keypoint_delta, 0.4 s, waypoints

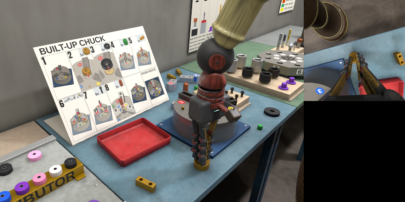R 144 464 565, 0 100 0, -85 0 -52, 12. Camera 507, 0 47 88, 100 -1 0

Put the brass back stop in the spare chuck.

R506406526495500497503500502
